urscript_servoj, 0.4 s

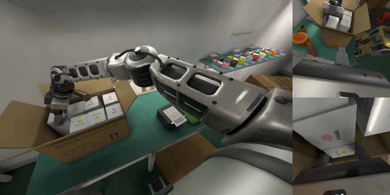R joints 92 -14 -110 45 -51 51 135, 507 204 166, 0 55 -84, -100 -1 0, 73. L joints 68 77 -62 71 -42 96 -89, 424 396 275, 4 -82 -58, -100 -5 0, 0. Torso joints 424. Base. Head -26 44. Camera 115 -35 521, 65 -31 -70, -43 -90 0
servoj([1.6012, -0.2386, -1.9162, 0.7802, -0.8916, 0.8932, 2.3556]) # right
rq_move(86) # right
servoj([1.1849, 1.3400, -1.0754, 1.2349, -0.7306, 1.6835, -1.5488]) # left
rq_move(255) # left
set_torso([0.424])
set_base([0.000, 0.000, 0.0000])
set_head([-0.4462, 0.7683])

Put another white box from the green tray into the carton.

servoj([1.5974, -0.2456, -1.9130, 0.7626, -0.8863, 0.9088, 2.3499]) # right
rq_move(52) # right
set_base([0.000, 0.000, 0.0002])
